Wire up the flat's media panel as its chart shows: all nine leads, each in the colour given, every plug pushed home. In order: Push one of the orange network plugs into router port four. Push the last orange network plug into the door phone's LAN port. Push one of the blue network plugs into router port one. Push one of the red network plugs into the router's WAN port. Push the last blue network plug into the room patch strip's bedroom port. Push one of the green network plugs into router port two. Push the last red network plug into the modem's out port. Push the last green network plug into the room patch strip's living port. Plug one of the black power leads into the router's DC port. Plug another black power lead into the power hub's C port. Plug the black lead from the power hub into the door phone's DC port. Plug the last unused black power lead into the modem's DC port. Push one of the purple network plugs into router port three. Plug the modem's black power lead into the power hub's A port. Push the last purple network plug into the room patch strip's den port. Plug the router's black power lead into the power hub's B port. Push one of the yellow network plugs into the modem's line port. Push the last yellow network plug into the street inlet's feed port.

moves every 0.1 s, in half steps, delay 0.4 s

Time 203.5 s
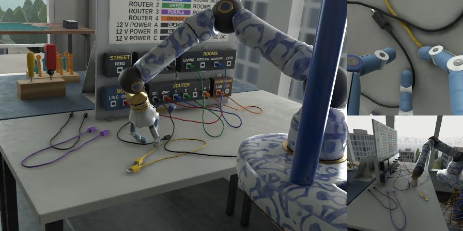C519 R491622553524586545460551424036t500477647i525517649m479514647e541520536

R527492514516524488500
R527494514514522489500i499499499
R525496514511516491500
R520496510509510492500
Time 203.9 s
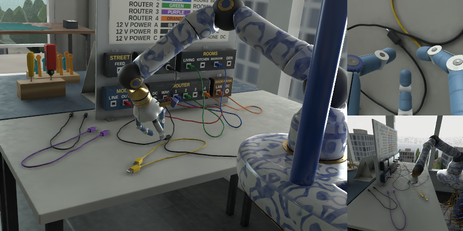C519 R496616556534580549454560434031t500477647i522513647m480512647e540518534

R513496506504506495500
R507498504
R504500501501502498500
hold
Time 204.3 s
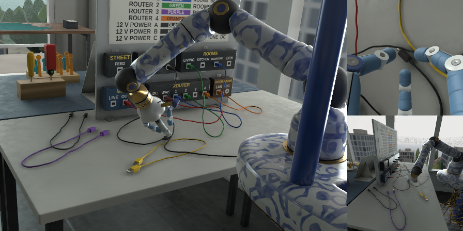C519 R502615559547572551450569447030t500477647i520511646m480512647e538521533

R500500500
hold
R495504503500498500500
R489508507500494500500
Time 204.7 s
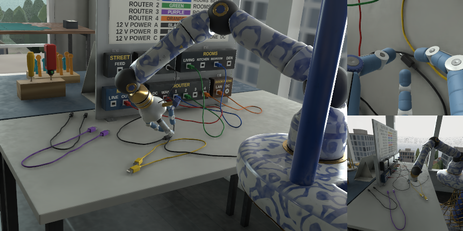C519 R504615560550571550451571449030t500477647i520511646m480512647e537521533

R484514512501490502500
R479520515501486502500
R482524511500488500500
R488524507
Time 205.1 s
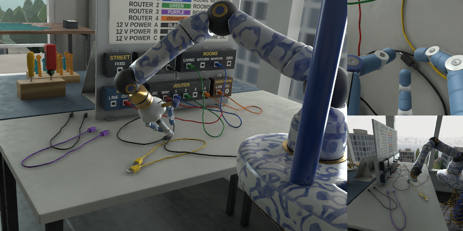C519 R503615560549571551451571449030t500477647i520511646m480512647e537522533

R495518503
R500514500
R500510500
R500508500
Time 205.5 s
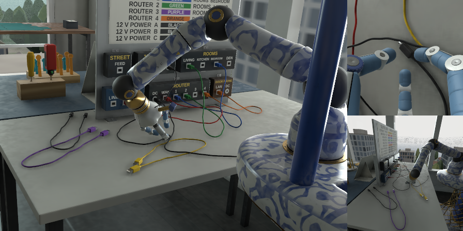C519 R499620563545571555455571445030t500477647i520511646m480512647e535525533

R503506503
R507502506
R510500509m500501500
R514502510
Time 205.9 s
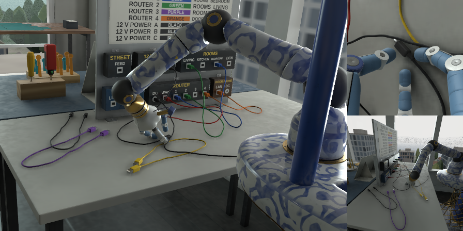C519 R498623563545571555455571445030t500477647i520511646m480512647e534528533

R512504510
R508506507
Ri500501501m499502500
hold
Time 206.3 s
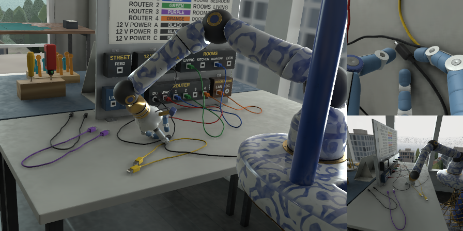C519 R500624565544571555455571445029t500477647i520511646m481511647e535528533

R502504501m499504501
Ri501503501m499504501
Rt500502500i500502501m500503501
R502506501t500505500i496499501m503500501
R504506499500498500500t500505500
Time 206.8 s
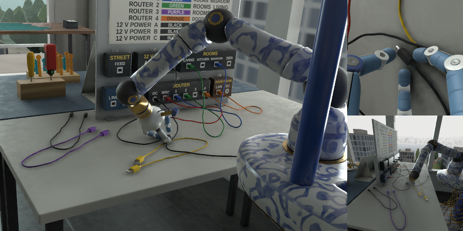C519 R501624566544571555455571445027t500477647i519510646m481510646e536527534

R504508499t500505500i496499500m503500501
Rt500505500i495499500m504500501
R502506501t500505500i495499500m504500501
Rt500505500m504500501
Rt500505500i499502500m502502500
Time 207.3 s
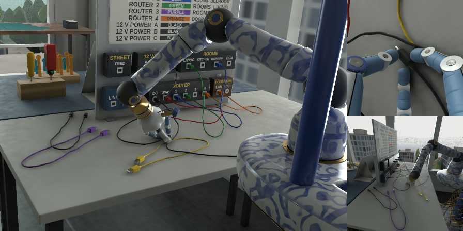C519 R502624565544571555456571445020t500482647i516507646m483507646e536527534

R502504501t500505500m500503500
Rt500502499i496500499m504501499
Rt500505497i491497497m509498497
R502492501
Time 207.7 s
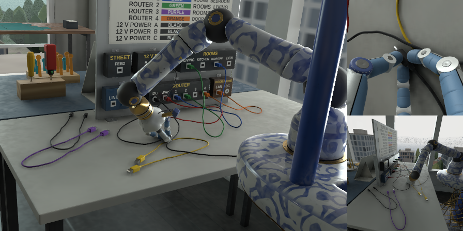C519 R502625565544571555456571445011t500488647i513505647m486505647e536527534

R502476501t500506497i491497496m510497496
R506456502t500505497i490496495m511496495e517472505
R509440505t500505497i488496494m512496494
R516442511t500506497i487495493m513495494
R519452514t500506497i486494493m514495493
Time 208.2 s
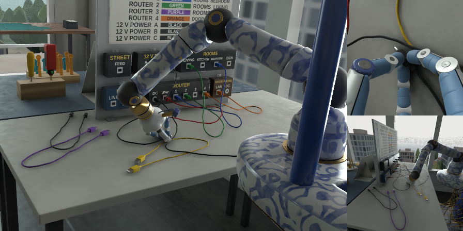C519 R502624566544571555456571445008t500491646i512505647m487505646e536527534

R519466514
R514478510
R507488506
hold
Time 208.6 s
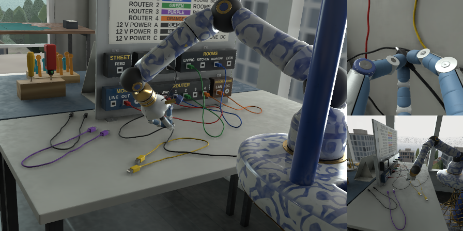C519 R504613567544571555456570445006t500493645i512504646m488505646e541518535

hold
R514486508500496500500i486495492
R530470519500492500500t500510494i480492487m520491488
R549454533502488501500t500512493i478490486m522490486
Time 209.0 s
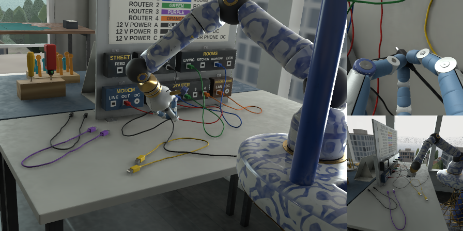C519 R507607569544571555456570445005t500494644i512504647m488504646e544514535

R561446541502484499500i478490485m523490485
R570448546501480498500t500512493i477490485m524490485
R573452551502478499500t500513492i476489483m524489483
R576462552502476499500m525489483e578446490
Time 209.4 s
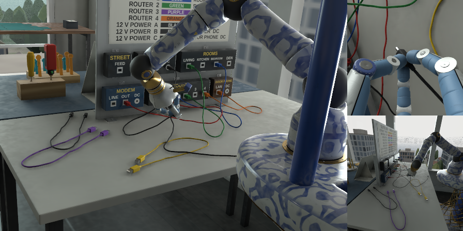C519 R510604571542571557457571443005t500494644i511504646m488504646e548510536

R578470553503476497500i475489483
R581478558503474497500
R581486558502472499500
R583490556504470501500
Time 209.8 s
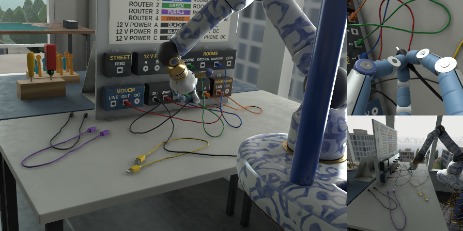C519 R525593582533570564467572439003t500495644i511504646m488504646e564495534

R585494557504468501500
R583496556504468499500
R583494558504468499500
R583494558504468501500
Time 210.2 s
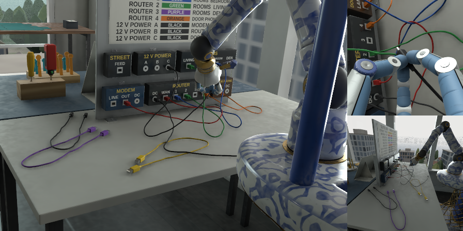C519 R542588594521568571481574435003t500495644i511504646m488504646e580485530

R583494558503468503500
R582494560506470502500
R582496560506470502500e609526518
R576500567505470504500e624542524
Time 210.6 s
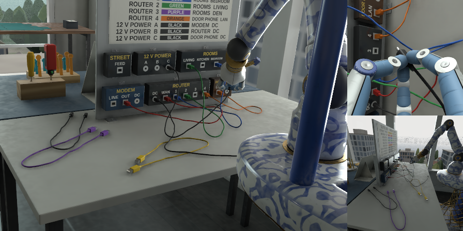C519 R561587607503566575498576434003t500495644i511504646m488504646e593481526

R569506577505472504500
R547518587505472504500t500512493i475490483m525490483
R525530591505474504500
R500540590505478504500
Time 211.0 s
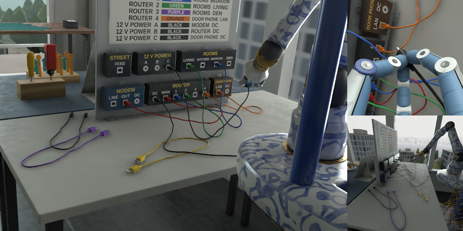C519 R578587620486564575513577437003t500495644i511504646m488504646e612483528

R479546585505480504500
R463550581505484504500
R457550575505488504500
R458546565504492501500
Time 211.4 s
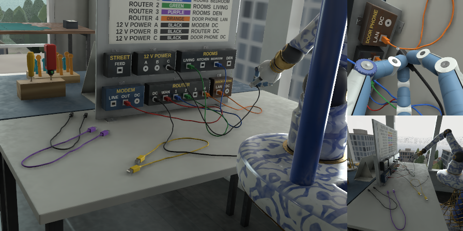C519 R589591637469563571525578442003t500495644i511504646m488504646e634498537

R463540554
R472528540m526491483
R481518528
R489508516
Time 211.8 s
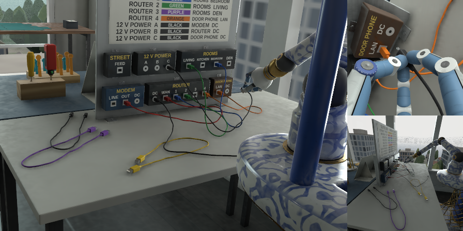C519 R582602655459561568532579448003t500495644i511504646m488504646e637519551

hold
hold
hold
R497498503
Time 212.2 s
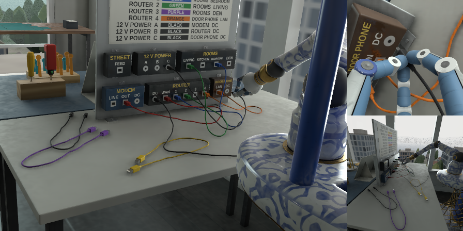C519 R576609663458561567533580449003t500496644i511504646m488504646e632528558

R492496506500498500500
R492498506
R492498506t500511493i474491482
R495498503502498501500
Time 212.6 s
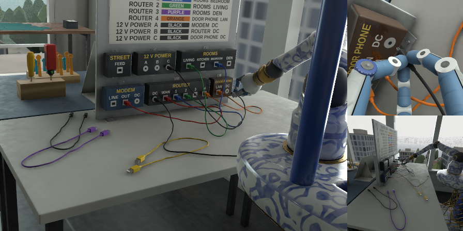C519 R575609664458560568532580449003t500496644i511504646m488504646e631529558

hold
hold
hold
R499498504496498499500
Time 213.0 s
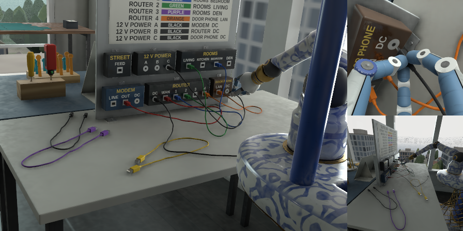C519 R573608666457560567533580450003t500496644i511504646m488504646e630529559

R496498505495496496500
R494500507497496497500m527491482
R495500509
R495500509
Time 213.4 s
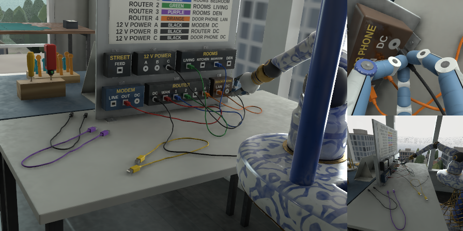C519 R573608665456560567533580450003t500496644i511504646m488504646e630530559

R494500507
R494500505
R496500507
hold
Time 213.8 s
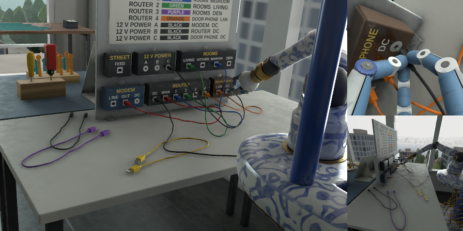C519 R572608667456562565536578449003t500496644i511504646m488504646e628531560

Rt500510494i474491483
hold
hold
R496500505t500513492i470488478m531488477
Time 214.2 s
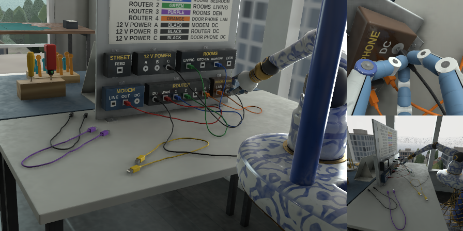C519 R572608668456562565536578449003t500496643i511505646m488505646e627531561

R493500508t500514491i469487476m532488476
R490500512i468487476m532487475
R489502516m532487476
R489502516t500512492i469487477
R487502517
R484502518t500514490i471484477m529484478
